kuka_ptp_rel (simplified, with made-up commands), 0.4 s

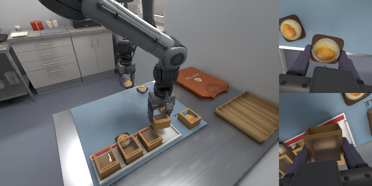R joints 73 19 -113 78 -60 -10 0, 465 -113 104, -1 0 -100, 50 87 -1, 68. L joints -5 17 -71 111 12 -94 40, 153 -18 95, 0 0 -100, -32 -95 0, 61. Torso joints 602. Base. Camera 688 -473 532, -55 58 -59, 72 69 1

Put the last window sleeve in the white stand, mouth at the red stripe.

R: PTP_REL {A1 1.20, A2 -6.02, A3 -2.52, A4 -9.87, A5 1.25, A6 5.82, A7 -15.24}
R: GRIP(66.0)
L: PTP_REL {A1 0.01, A2 -0.06, A3 0.00, A4 -0.05, A5 -0.01, A6 0.01, A7 0.00}
L: GRIP(56.7)
